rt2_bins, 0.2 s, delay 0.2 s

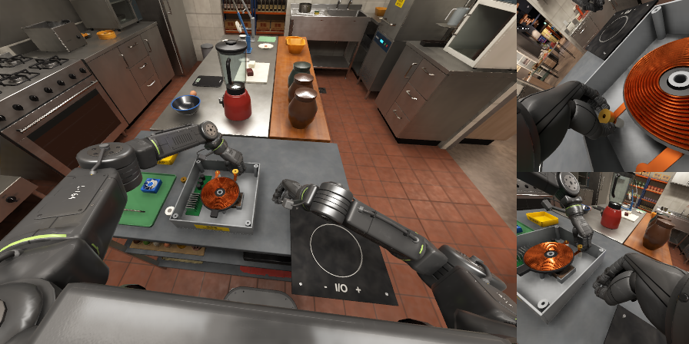R 399 -23 152, -6 43 -90, 99 16 1, 0, tips 13 36 102, 20 42 105, 4 41 105, -8 35 51, -18 34 46. L 566 148 61, 0 0 -100, 13 99 0, 22, tips 13 -21 104, 20 -55 105, 5 -56 106, -9 -33 56, -18 -33 50. Base. Head 6 51. Camera 129 8 626, 62 6 -78, 10 -99 0

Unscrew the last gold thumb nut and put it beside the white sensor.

0 128 128 128 128 128 128 255 128 128 128 128 128 128 128 128 128 128 128 128 128 128 128 128 128 128 128 128 144 246 128 129 128 128 128 128 128 129 127 128 128 128 128 128 127 128 128 128 128 128
